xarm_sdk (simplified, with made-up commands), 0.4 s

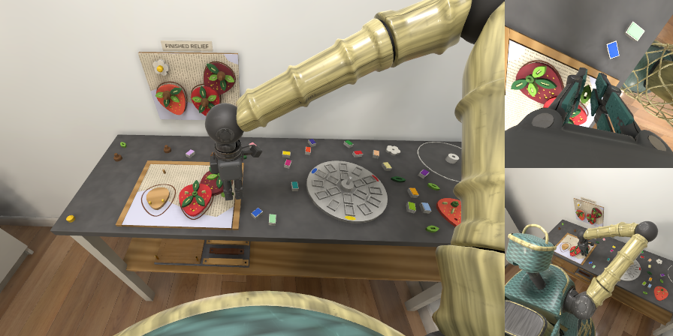R 551 -15 87, 0 -2 -100, -100 2 0, 18. Base. Head -8 46. Camera 130 -12 612, 69 -10 -72, -14 -99 0
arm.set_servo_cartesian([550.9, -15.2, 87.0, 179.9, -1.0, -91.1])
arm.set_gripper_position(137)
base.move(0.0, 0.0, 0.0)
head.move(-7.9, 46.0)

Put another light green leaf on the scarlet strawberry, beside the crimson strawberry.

arm.set_servo_cartesian([577.4, 58.5, 73.8, 180.0, -0.5, -76.9])
arm.set_gripper_position(91)
base.move(0.0, -0.1, 0.0)
